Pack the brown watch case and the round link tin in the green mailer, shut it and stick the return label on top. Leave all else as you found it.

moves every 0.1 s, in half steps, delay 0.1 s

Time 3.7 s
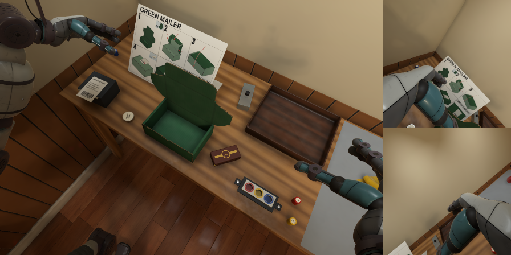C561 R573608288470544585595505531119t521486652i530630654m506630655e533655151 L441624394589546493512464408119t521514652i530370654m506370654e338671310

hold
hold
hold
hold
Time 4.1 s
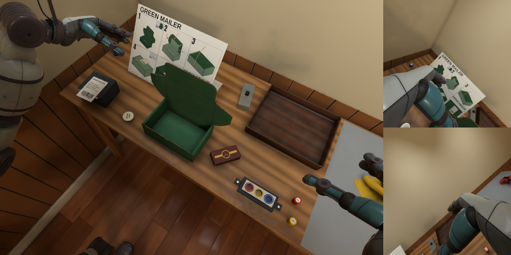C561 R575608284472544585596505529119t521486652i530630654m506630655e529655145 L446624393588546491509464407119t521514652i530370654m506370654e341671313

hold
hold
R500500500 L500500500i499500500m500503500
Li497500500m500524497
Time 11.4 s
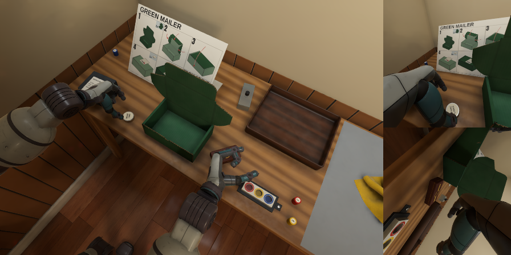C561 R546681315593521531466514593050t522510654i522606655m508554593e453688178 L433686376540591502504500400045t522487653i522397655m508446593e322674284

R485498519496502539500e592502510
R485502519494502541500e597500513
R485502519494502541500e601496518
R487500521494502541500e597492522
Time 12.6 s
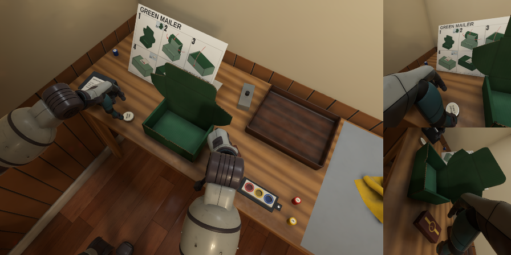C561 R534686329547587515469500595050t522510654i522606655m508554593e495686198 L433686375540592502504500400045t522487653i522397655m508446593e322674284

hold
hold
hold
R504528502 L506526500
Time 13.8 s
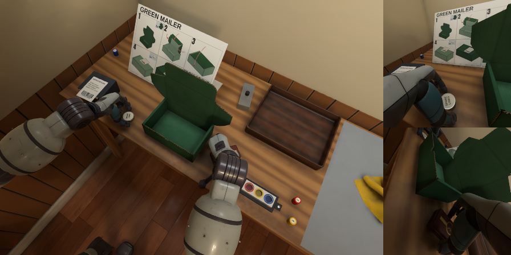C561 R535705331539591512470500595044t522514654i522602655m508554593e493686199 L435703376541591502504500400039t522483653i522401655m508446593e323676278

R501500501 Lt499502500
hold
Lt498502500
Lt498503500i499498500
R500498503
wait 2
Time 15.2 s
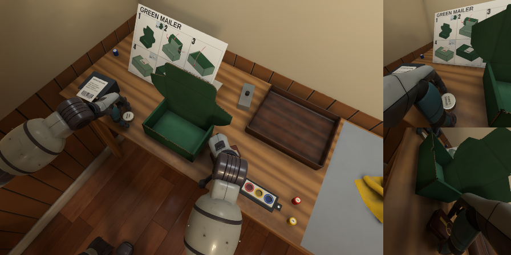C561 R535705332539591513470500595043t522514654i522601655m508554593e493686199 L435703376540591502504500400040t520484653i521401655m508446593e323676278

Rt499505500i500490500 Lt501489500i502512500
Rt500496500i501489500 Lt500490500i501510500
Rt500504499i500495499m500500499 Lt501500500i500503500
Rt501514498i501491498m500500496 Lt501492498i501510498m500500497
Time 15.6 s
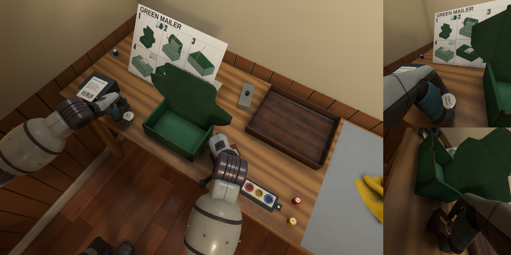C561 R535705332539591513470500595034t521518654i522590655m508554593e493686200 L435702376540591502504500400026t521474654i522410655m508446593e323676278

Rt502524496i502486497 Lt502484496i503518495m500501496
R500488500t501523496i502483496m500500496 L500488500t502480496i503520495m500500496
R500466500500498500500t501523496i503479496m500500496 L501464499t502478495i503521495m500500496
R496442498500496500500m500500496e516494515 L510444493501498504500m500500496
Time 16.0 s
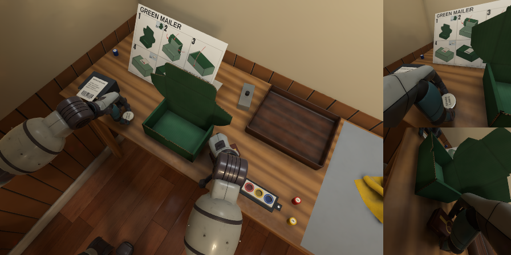C561 R535703332539591513469500595030t522523653i522591654m509555589e493686200 L435701376540591502504500400025t521475653i523413654m509446589e323676278

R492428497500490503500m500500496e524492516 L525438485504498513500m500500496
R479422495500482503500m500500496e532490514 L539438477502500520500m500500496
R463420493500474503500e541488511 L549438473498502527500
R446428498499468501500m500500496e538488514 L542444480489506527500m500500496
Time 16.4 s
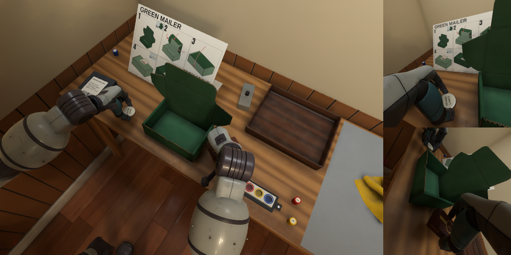C561 R532688331537592517461499592030t521523653i522591655m509555583e498685202 L440688373532595504505502400025t521474653i522412655m509446583e330678285

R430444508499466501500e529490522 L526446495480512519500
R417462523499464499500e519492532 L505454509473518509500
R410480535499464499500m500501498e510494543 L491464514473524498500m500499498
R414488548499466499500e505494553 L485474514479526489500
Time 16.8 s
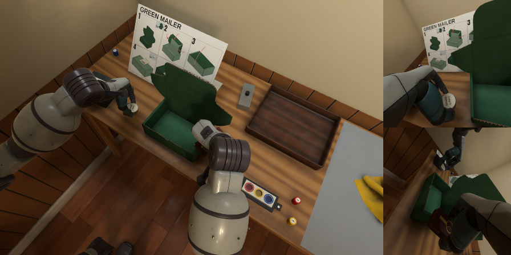C561 R517678334532591525439500579030t521523653i522591655m509555580e504683206 L444678371521597488496489401025t521474653i522412655m509446580e341677300

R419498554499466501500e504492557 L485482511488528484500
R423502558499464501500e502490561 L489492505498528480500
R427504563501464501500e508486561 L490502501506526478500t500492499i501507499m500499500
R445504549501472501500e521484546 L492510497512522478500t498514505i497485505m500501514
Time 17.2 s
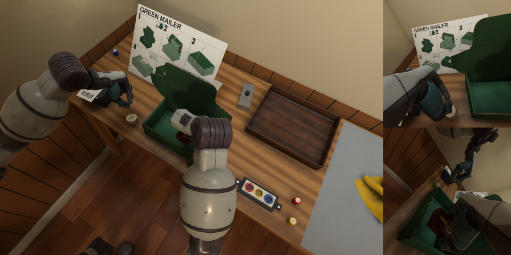C561 R500678346526591531421501562030t521523653i522591655m509556579e505681218 L442675372528594478475485404000t523454648i525433650m509445579e336674303

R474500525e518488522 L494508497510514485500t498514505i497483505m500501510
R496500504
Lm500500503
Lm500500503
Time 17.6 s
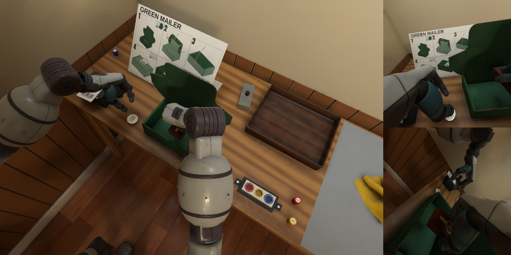C561 R494678351522591534416500555030t521523653i522591655m509556579e508679224 L441675372534592481465493406014t521466653i523417655m509446589e329674297

Lt500501500
Li500501500m500500502
R501520501 L500510500500502500500t500503500i500497500
R504550504 L499522499501504499500t500507500i499494500
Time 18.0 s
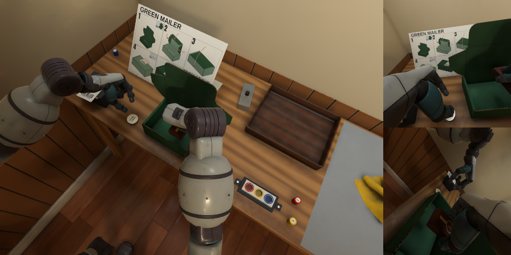C561 R494678351522591534416500555030t521523653i522591655m509556579e508679224 L441676372534592481466493406015t521467653i523417655m509446592e329674296

R504570504 L497530500503504497500t500510500i499491500
R504572504 L499530501503504497500t500511500i499490500
R501568501e481512477 L499530501503504497500t500511500i499489500
R500568500 L497532500503504497500t500510500i499489500
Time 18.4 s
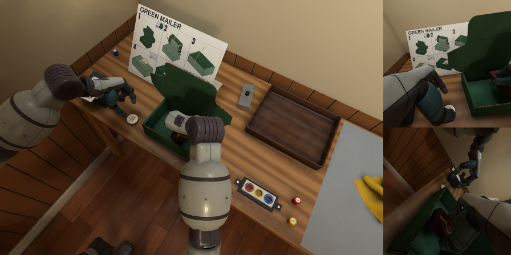C561 R495692352522592534416500555030t521523653i522591655m509556579e506680220 L441682372534592481462495407032t521478653i522406655m509446593e327674294

R499558499 L497532500503504497500t500507500i500493500
R500540500t502520496i502481496 L499528501503504497500
R500526500t501509499i501491499 L499532499503504497500
Rt500499500i501500500 L499532499
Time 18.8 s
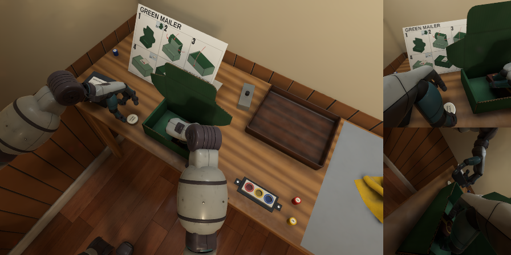C561 R495704352522591534416500555030t522523653i522591655m509556579e503682216 L441688372535592482460497409045t521487653i521397655m509446593e325674290

Ri500501500 L497532500503504497500
L499532501t500498500
Rt499500500i500501500 L499534501501502499500t500497500
Rt500499500i500501500 L500534500501502499500t500494500i500504500m500500499
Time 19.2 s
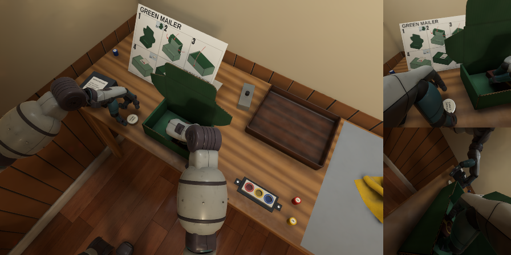C561 R495704352522591534416500555033t522521653i522593655m509556579e503682216 L441695373536592482457499410044t521486653i521397655m509446593e323674287

Rt500495500i500506500m500499502 L499538499t501500500i500501500m500499500
Rt500493500i500507500m500499507 L500540500t500502500i500501500
Rt500496500m500498509 L500528500
Rt500499500i500502500m500499509 Lt500501500
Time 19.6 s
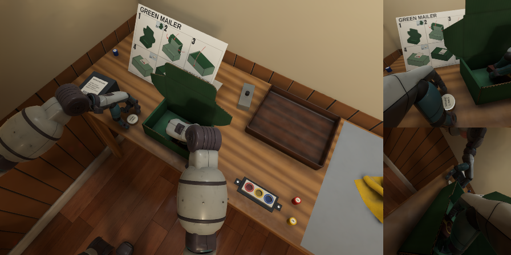C561 R495704352522591534416500555041t521515653i522599655m509554583e503682216 L441703373536591482457500410042t521485653i522399655m509445593e323675285

Ri499500500m500500507
hold
Rm500501503
hold
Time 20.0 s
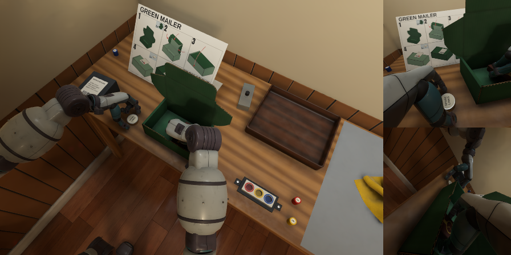C561 R495704352522591534416500555041t522515653i521600655m509554592e503682216 L441703373536591483457500410042t522485653i522399655m509445593e323675284

hold
Li499500499
hold
R500500500 Lt500501500
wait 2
R497456494 Lt499500500i500501501
R495412489e511492517 Lt499496500i500505501
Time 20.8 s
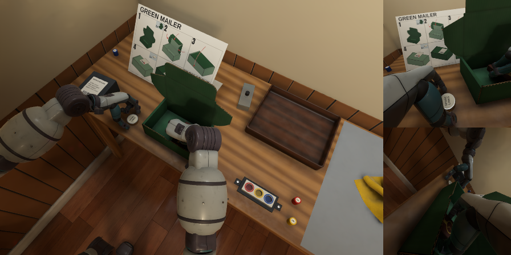C561 R495704351522591534416500555042t522515653i521600655m509554593e503682216 L441703373536591482457500410042t522485653i521399654m509445593e323675284

R496388487500502500500e513490526 Lt500493500i501508501
R502394487498504504500e516488529 Lt500490500i501511500
R525400485500510511500e522488523 Lt500489500i501512500
R549408482499516520500e522488518 Lt500490500i501508500
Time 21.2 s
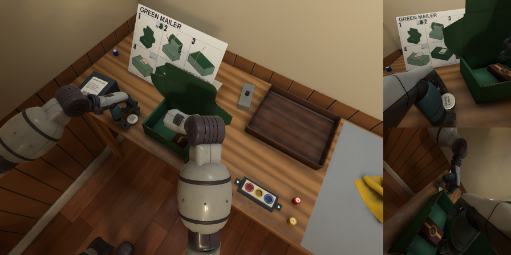C561 R495681349521592534417498556041t522515653i521600655m509554593e506680219 L440703373537591483457500410031t522478653i522408655m509445593e323675284

R569418480498520527500e522488515 Lt499490500i500506500
R577418483496522528500t500502500i500498500e521486519 Lt500498499i501506499m500500499
R574420485495524530500t500505500i501495500 Lt500493498i501512497m500501496
R570422490495526530500t500508500i501491500 Lt500488497i502516496
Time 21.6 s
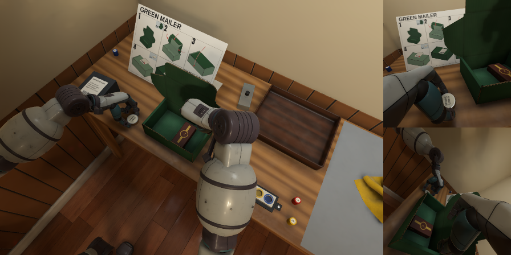C561 R508664345509595531428485568040t522516653i521599655m509554593e510678223 L441703373536591482457500410027t522475654i522411655m509445592e323675284

R565424491493526528500t500510500i501490500 Lt501487498m500500496
R560428491494526525500t500511500i501489500 L500500500t501485497i502514497m500500496
R551434493494528525500t500510500i501494500e512486533 L501480499m500500496
R545442496494528525500t500503500i500495500 L503456497m500500496
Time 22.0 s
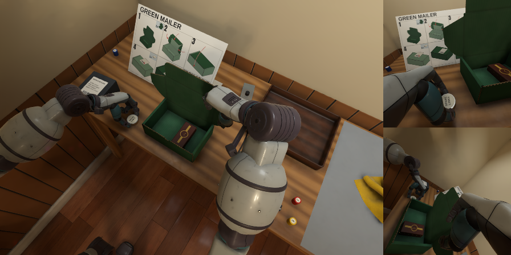C561 R521648343495596526447475581022t522528654i523587655m509554593e515674229 L441703373536591482457500410026t522475653i522413654m509446587e323675284

R538448497494528525500t500503500e524482516 L511434498500502500500
R534454498494526522500t500502499i500495499m500500499e540478498 L523428492499504499500m500500496
R523474498495516513500t500501500i500499500m499500500e529486492 L543428487499508499500
R510492499498506504500t500501500m500500501e510496496 L559432481497512497500m500500497
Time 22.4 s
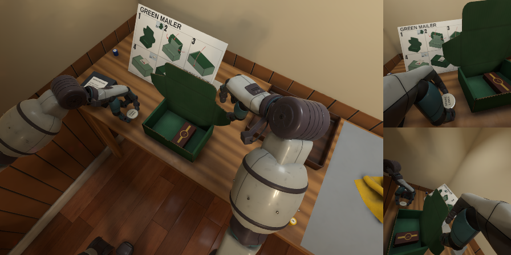C561 R528638342483596524468472590015t522532653i523582655m509554592e520670232 L444689371537591481455500411026t522475653i522413654m509446582e324674289

Rm500500501 L573444476497520497500m500499498
L580462469497526497500
L587478465499530496500
L590486462501532499500
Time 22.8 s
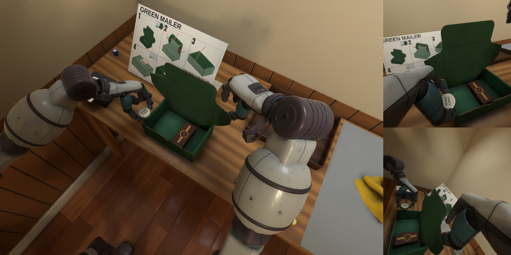C561 R528637342483596523469472591016t522533653i523583655m508554593e521670232 L459679365535590475442500418026t522475653i522413654m509445579e333674299

L592488461501532501500
L587488465503528503500
L556492478501518501500
L522498491
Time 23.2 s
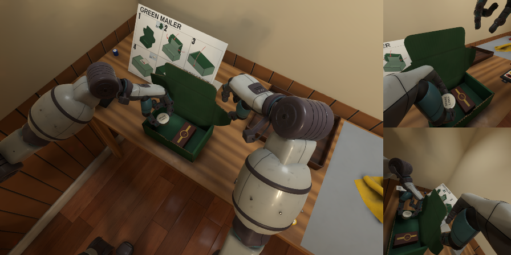C561 R528637342483596523469472591016t522533653i523583655m508554593e521670232 L477677358527591470426500432026t522475653i522413654m509445579e346674310

hold
hold
hold
hold
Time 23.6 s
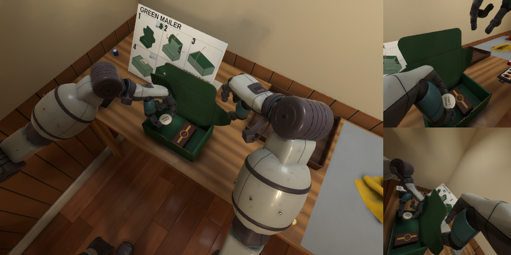C561 R528637342483596524469472591016t522533653i523583655m508554593e521670232 L478677357527591470425500433026t522475653i522413654m509445579e349674311

hold
R501502499 L500502500
hold
hold
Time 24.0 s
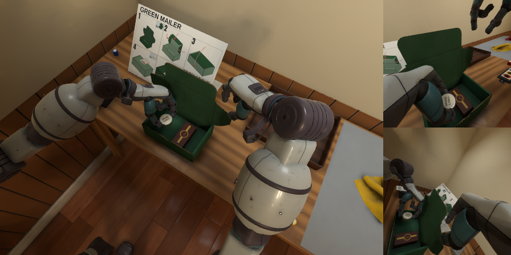C561 R529638342483596524469472591016t522533653i523583655m508554593e521670232 L478677357527591469425500433026t522475653i522413654m509445579e349674311

hold
R511486500498512510500 L505528511
R521474499495524518500 L509556522e507508488
R524470499494530522500 L508574520e505510482
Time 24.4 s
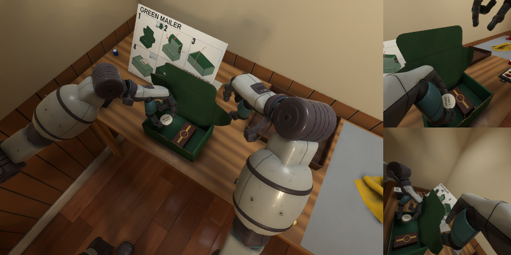C561 R530636342480595524475471593016t522533653i523583655m508554593e521670232 L479680359527591469425500433026t522475653i522413654m509445579e349674311

R518474499494530522500 L505572514e499510479
R516478499494530522500 L501572507e495510477
R511482498495530521500e502500496 L499570501e494510476
R511486498495530521500e515498481 L499558499e495508480
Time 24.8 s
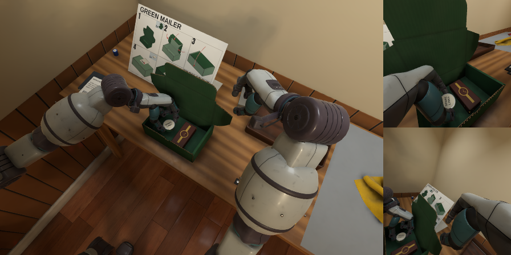C561 R533630342469592525501474597016t522533653i523583655m508554593e519670236 L480696361527591469425500434026t522475653i522413654m509445579e349676307

R510488496495530521500e508500485 L500538500t501489498i502511498m500500499e498506486
R510492499495532521500 L500520500t500496500i500504500m500500499
R506494500495532521500 Lt500501500i500499500m500500501
R503496500494532520500e493506493 Lm500500501
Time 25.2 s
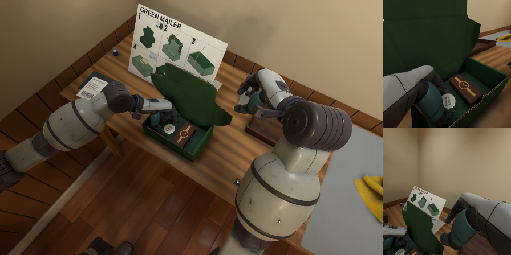C561 R535628342462588529526480594016t522533653i523583655m508554593e520670233 L480702361527591469425500433027t522476653i522413655m509445579e348677304

R503498500495530518500e508502479 Lt500501500i500499500
R504498499497530520500 Li499499500
R503500497497530520500 Lt499503500i499497500
R500500500498520513500 Lt499507500i499490500m500501504
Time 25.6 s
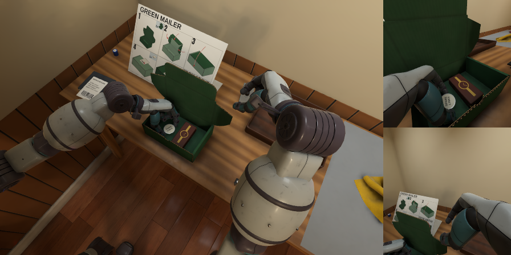C561 R536627342456583535549489586016t522533653i523583655m508554593e518671231 L480702361528591470425500433028t522477653i522412655m509445580e348677304

Lt499508500i499489500m500500507
R501500501 Lt499508500i499488500m500501509
Lt498506500i498491500m500500507
Li499493500m500500506
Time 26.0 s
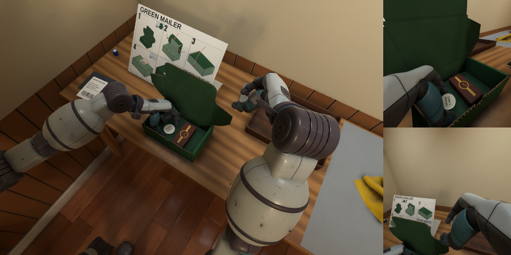C561 R536627342456581538555491583016t522533653i523583655m508554593e516673232 L480702361528591470426500433039t522483653i522403654m509446588e348677304

hold
Lt499499500i500498500
Lt500495500i501504500
Lt500489500i501510500m500500497
Lt500484499i501515499m500501496
